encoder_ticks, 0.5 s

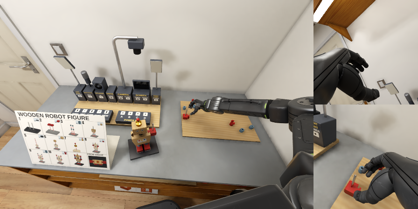R joints 73 61 -111 85 43 -16 87, 567 -332 937, 10 38 -92, 96 -27 -1, 39, tips 13 14 104, 20 65 105, 6 65 105, -8 34 56, -18 33 50. L joints 142 110 -116 137 47 -39 55, 462 361 1371, 78 -19 -59, -62 -13 -77, 50, tips 13 -8 104, 17 -71 106, 3 -70 105, -11 -71 102, -23 -72 92. Torso joints 873. Base. Head -12 48. Camera 130 -17 1541, 65 -14 -74, -21 -98 0
2879,2742,783,3014,2533,1866,3042,39,13,14,104,20,65,105,6,65,105,-8,34,56,-18,33,50,3661,3300,726,3607,2588,1603,2669,50,13,-8,104,17,-71,106,3,-70,105,-11,-71,102,-23,-72,92,873,0,0,2048,1907,2594

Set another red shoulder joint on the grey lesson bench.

2844,2698,789,2934,2535,1903,3041,39,13,14,104,20,65,105,5,65,105,-8,34,55,-17,32,50,3661,3301,727,3607,2588,1603,2669,50,12,-8,104,18,-71,106,3,-70,105,-11,-71,102,-23,-72,92,873,0,0,2048,1907,2594
